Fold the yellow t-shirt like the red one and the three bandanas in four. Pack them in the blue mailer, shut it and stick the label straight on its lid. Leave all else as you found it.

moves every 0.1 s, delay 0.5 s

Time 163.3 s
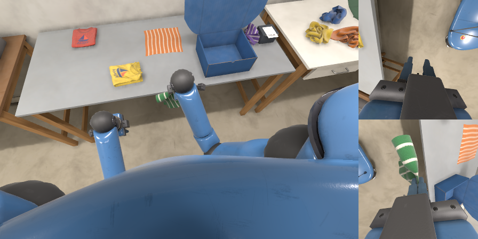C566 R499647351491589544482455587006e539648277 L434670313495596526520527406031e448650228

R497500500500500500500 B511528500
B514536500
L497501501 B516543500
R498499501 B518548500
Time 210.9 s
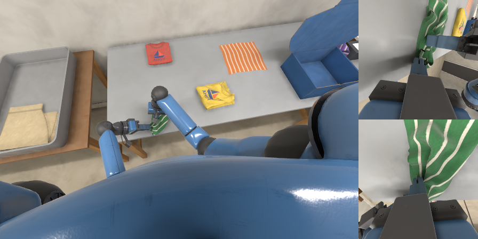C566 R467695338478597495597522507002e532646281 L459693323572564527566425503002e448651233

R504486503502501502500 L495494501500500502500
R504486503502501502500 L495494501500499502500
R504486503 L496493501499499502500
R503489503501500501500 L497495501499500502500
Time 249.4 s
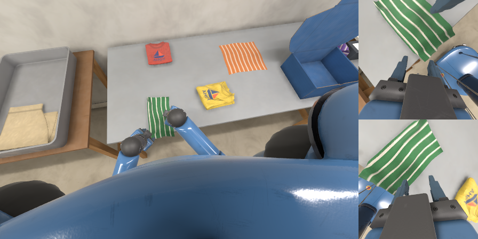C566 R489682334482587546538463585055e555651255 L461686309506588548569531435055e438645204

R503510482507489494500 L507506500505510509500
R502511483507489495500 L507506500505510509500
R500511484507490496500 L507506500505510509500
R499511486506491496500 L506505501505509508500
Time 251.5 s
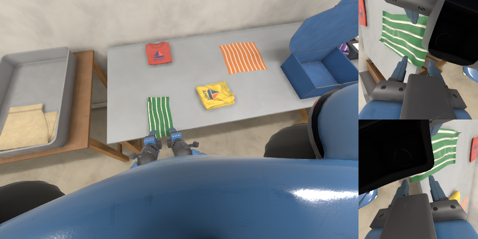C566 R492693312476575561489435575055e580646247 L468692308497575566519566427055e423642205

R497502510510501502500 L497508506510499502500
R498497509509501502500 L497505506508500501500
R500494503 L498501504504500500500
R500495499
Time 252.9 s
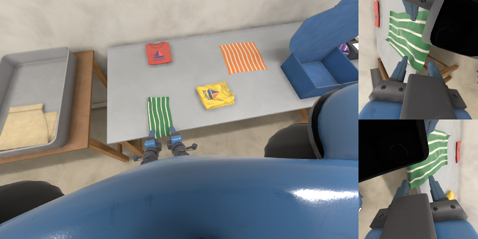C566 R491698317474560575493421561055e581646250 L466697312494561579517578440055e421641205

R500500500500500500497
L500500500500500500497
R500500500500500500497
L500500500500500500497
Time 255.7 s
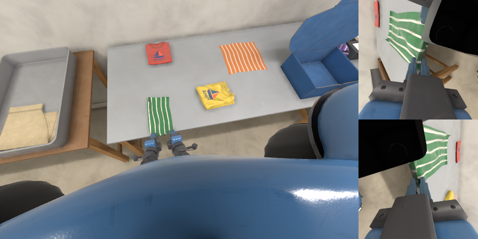C566 R491698317474560575493421561013e581646250 L466697312495561579517578440013e421641205

hold
hold
hold
hold
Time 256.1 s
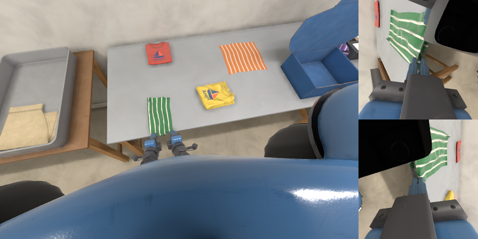C566 R491698317474560575493421561004e581646250 L466697312495561579517578440011e421641205

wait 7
L500500500500500500519
hold
hold
hold
hold
hold
L499500500
L498500498
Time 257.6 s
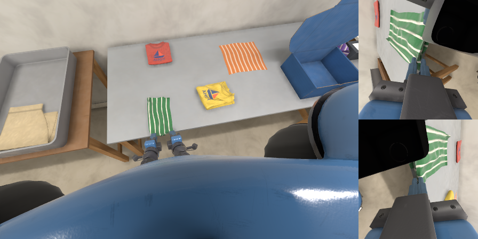C566 R491698317474560575493421561004e581646250 L466697312495561579517578440019e421641205

L494499495498500500500
L490498493497500500500
L485497492496500499500
L479496491496501499500
L481494493495499498500
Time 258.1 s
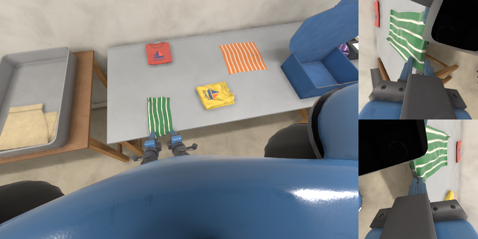C566 R491698317474560575493421561004e581646250 L466697312494561579517578440030e421641205

L489492496493495495500
L496491501492492492500
L499491506492491491500
L501489510493490490500
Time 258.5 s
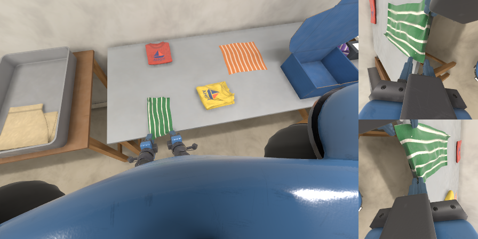C566 R491698317474560575493421561004e581646250 L461696308495565576518575436030e421639200

L501487512493490490500
L501486514492491491500
L501486516492491491500
L501486518492490491500
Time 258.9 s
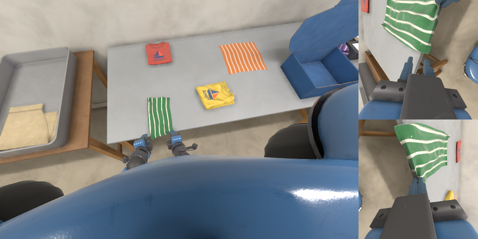C566 R491698317474560575493421561004e581646250 L456693307496573568529566431030e428638194

L502488518492490491500
L502491518493491490500
L502493518493491490500
L503496518493490492500
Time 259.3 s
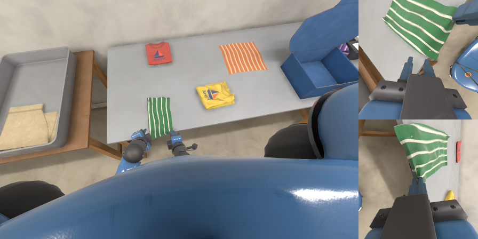C566 R491698317474560575493421561004e581646250 L457688312497580560546554430030e435642200

L504499519493488494500
L506501520493487496500
L508502522494486496500
L509502524494486496500
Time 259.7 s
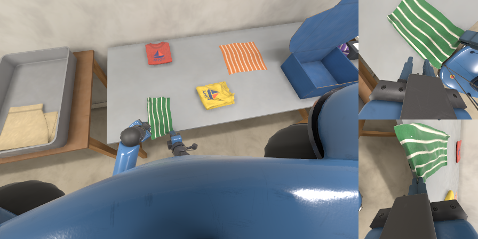C566 R491698317474560575493421561004e581646250 L457683321502587549565536433030e442648213

L511502526494487497500
L513502527494487497500
L514502527494486496500
L513502526494486496500
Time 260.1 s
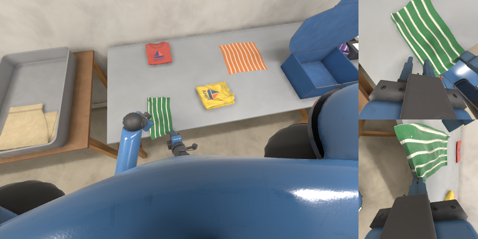C566 R491698317474560575493421561004e581646250 L460682329502591540579523443030e445651228

L514503526494487496500
L514503525494487496500
L513503523494487497500
L511503520494487497500
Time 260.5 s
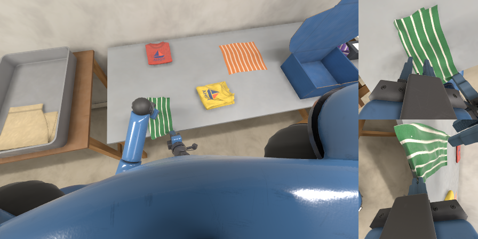C566 R491698317474560575493421561004e581646250 L465683341499595532590514460030e448651245

L510503518495487496500
L511505519495487497500
L512509523496488499500
L513512524496489499500
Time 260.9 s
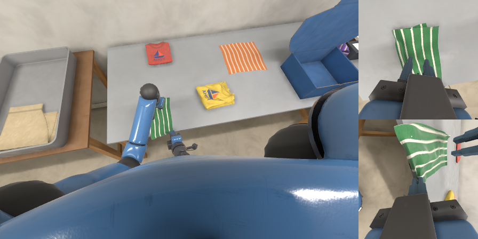C566 R491698317474560575493421561004e581646250 L470685351499597524597507476030e452647262

L512514522496489499500
L509514516497490499500
L506513510498492500500
L504510505498494500500
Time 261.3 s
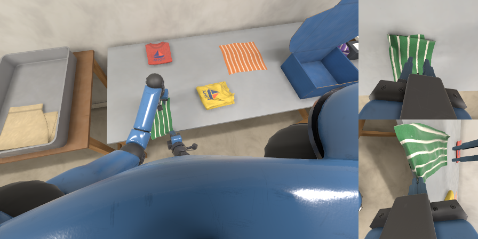C566 R491698317474560575493421561004e581646250 L476687361499599514600501498030e456642275

L502507503499496499500
L501504501
L500502500500499500500
hold
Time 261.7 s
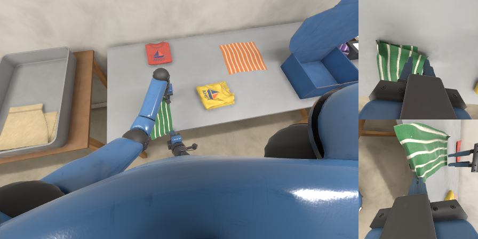C566 R491698317474560575493421561004e581646250 L480693369499600508599500514030e460635286

hold
L499500500
L498501500
L497503500
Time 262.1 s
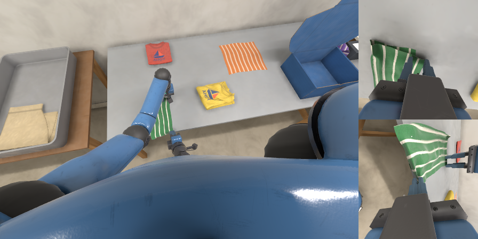C566 R491698317474560575493421561004e581646250 L481696370499600507598500519030e461633289

L497505500
L497504500
L498502500
hold
hold
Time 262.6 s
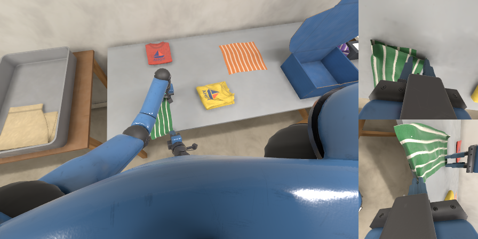C566 R491698317474560575493421561004e581646250 L481696370498600507598500520030e461633289

hold
L500501500
L500502500
L500502500
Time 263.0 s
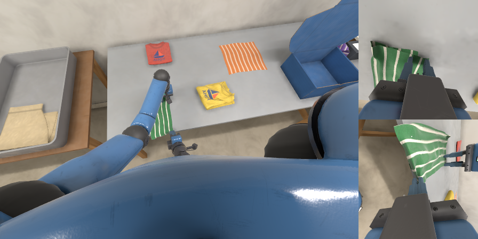C566 R491698317474560575493421561004e581646250 L480698370498600506598500520030e460633289

hold
L500503500
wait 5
L500503500500500500497
L500503500500500500508
hold
hold
hold
L500502500500500500497
hold
L500503500
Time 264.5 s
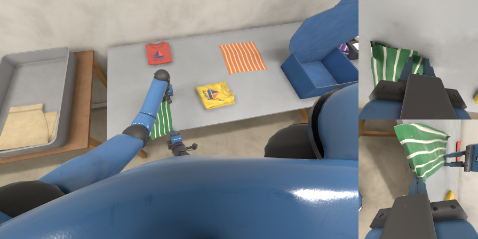C566 R491698317474560575493421561004e581646250 L480698370498600506598501520030e460633290

L500503500500500499497
hold
L500503500500500500497
hold
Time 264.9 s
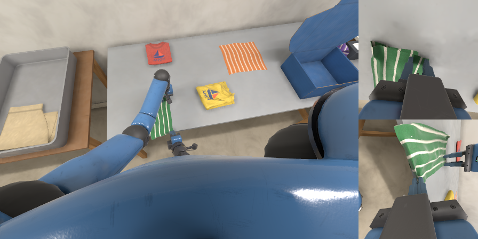C566 R491698317474560575493421561004e581646250 L480698370498600506598501520028e460633290

L500503500500500500497
hold
L500503500500500500497
hold
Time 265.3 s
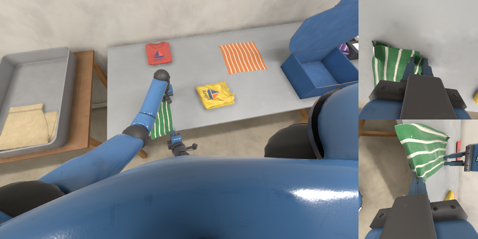C566 R491698317474560575493421561004e581646250 L480698371499600506598500520022e460633290

L500502500500500500497
hold
L500503500500500500497
hold
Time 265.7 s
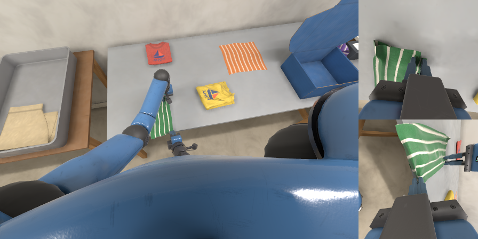C566 R491698317474560575493421561004e581646250 L480698371498600506598501520014e460633290

L500502499500500500497
hold
L499503500
hold
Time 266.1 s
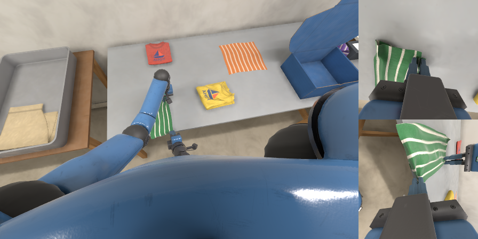C566 R491698317474560575493421561004e581646250 L480698370498600506598501520007e460633290

hold
hold
hold
hold
hold
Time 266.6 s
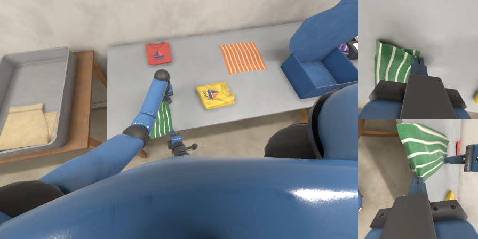C566 R491698317474560575493421561004e581646250 L480698370498600506598501520002e460633290

hold
L499502500
hold
L499503500
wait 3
R499498501500500500497 L499501500
R499496501499500500500 L499499500501500499500
R498493501498499500500 L498495500502500499500
R498490501497499500505 L498489500502500499500
R496486501496499500505 L497485499503500499500
R494484501495499500505 L495483499504500499500
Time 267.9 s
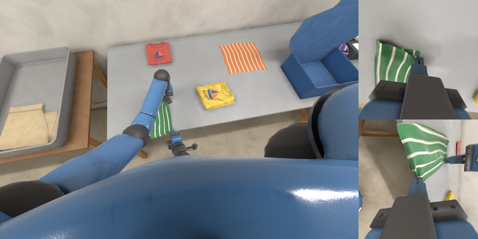C566 R491698317474560575493421561004e581646250 L480698371498600506598501520002e460633290

R492481499494499500500 L492481499504500499500
R491480498493499500500 L491479499504500498500
R490480498493499500500 L490479498504500498500
R489481498493499500500 L489480498504500498500
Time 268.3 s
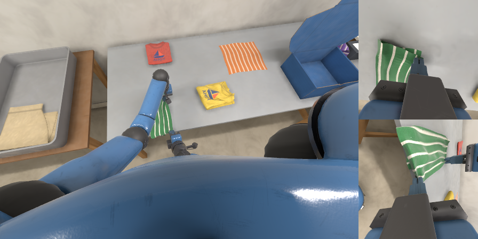C566 R490695317473563573493423563002e581646249 L479696370499600508598499520002e459634288

R488481498493499500500 L488481497504500497500
R486482498493499500500 L487482498504500497500
R484483497493499501500 L487483497504500497500
R483484497494499501500 L486484497504500497500
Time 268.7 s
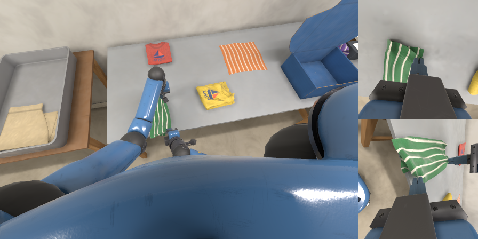C566 R487687316472569567492429570002e578646248 L476687369502599514598496519002e457637283

R483484497494499500500 L485485497504501497500
R482485496493499500500 L483486497504501497500
R481487496493498501500 L482487497504500497500
R481488496494498501500 L482489496503500497500
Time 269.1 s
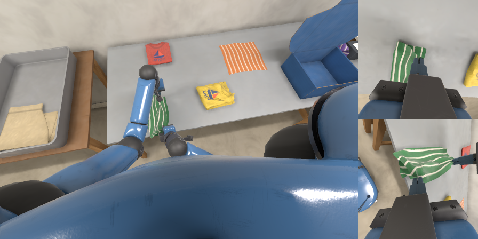C566 R482679316471576559491437577002e571648250 L471679369506598521598490519002e454640280

R480488496494499501500 L481491495503500496500
R479489496495499501500 L480492496502500497500
R480491496495499501500 L480493496502500497500
R483493497495499501500 L482494497502501497500
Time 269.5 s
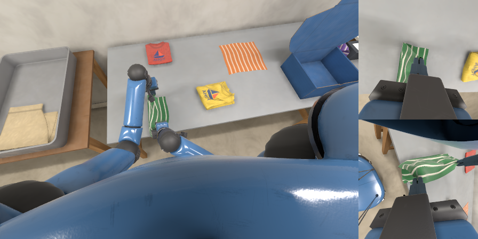C566 R474672314469581550490445583002e561650254 L464672367510596527597485517002e450642276

R486495497496499501500 L486497497
R489497498 L489498498501500499500
R492498498498500500500 L492499498
R495498499 L495499499500500499500
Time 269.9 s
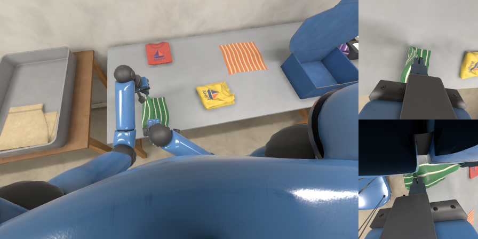C566 R465667312467584543489452587002e551651259 L456668365515594531596479517002e446643273

hold
hold
hold
hold
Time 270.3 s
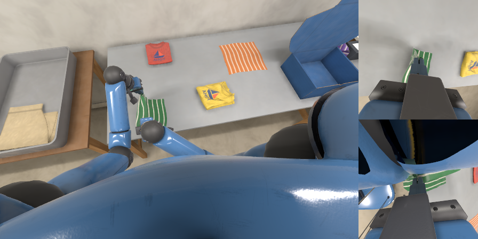C566 R459665311466586538488456589002e545651262 L449666364518592533596475515002e444644272

R500500499
hold
R501500500 L501500500 B500501500
R504500501 L503500500 B500503500
R506500501 L506500501 B500506500
